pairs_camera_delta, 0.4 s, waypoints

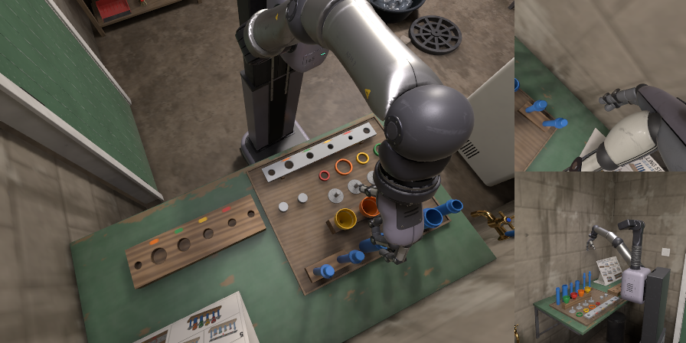R 184 74 409, -9 18 98, 32 94 -14, 81, tips 13 -11 103, 20 89 104, 5 90 105, -8 34 56. Base. Camera 869, -3 -36 -93

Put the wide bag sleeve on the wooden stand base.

position x=+78 y=+73 z=+138 rotation rx=+0.5 ry=-8.5 rz=-1.4 thumb thumb_x=+0 thumb_y=+0 thumb_z=+0 index index_x=+0 index_y=+0 index_z=+0 ring ring_x=+0 ring_y=+0 ring_z=+1 | base forward=+0 left=+0 turn_left=+0.0
